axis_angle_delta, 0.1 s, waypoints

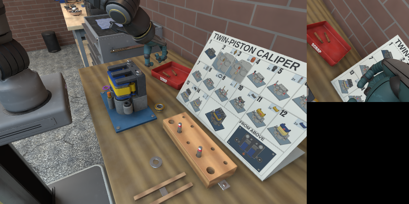R 482 -154 205, 0 0 -100, 97 25 0, 12, tips 15 22 91, 14 57 91, 5 37 62. Base. Camera 252 -620 457, 33 72 -62, 90 -44 -3

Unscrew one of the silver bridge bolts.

position: 3.1 9.7 -0.2; rotation: 0.01 0.01 -1.00 11.0; gripper: 1.2; thumb: 0.1 0.0 -0.1; index: 0.0 0.0 0.0; middle: 0.0 0.0 -0.1
base: 0.0 0.0 0.1
